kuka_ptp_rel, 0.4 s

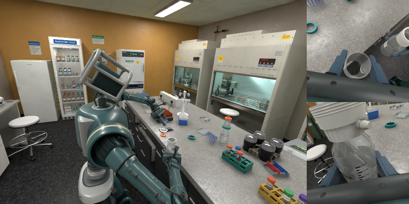R joints 53 46 -88 108 -102 -1 -20, 449 -1 997, 40 88 -24, 91 -42 -1, 68. L joints 95 68 -94 118 -91 46 3, 488 184 1126, 46 -50 -73, -75 -66 -1, 47. Torso joints 497. Base. Camera 28 -719 1616, 34 89 -30, 94 -35 4

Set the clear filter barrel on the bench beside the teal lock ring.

R: PTP_REL {A1 -0.11, A2 0.09, A3 0.11, A4 0.12, A5 -0.03, A6 0.02, A7 -0.05}
R: GRIP(58.6)
L: PTP_REL {A1 0.05, A2 0.02, A3 0.01, A4 0.15, A5 -0.12, A6 0.05, A7 0.17}
L: GRIP(40.7)
SET_base({forward 80.0, left -2.4, turn_left 9.73})
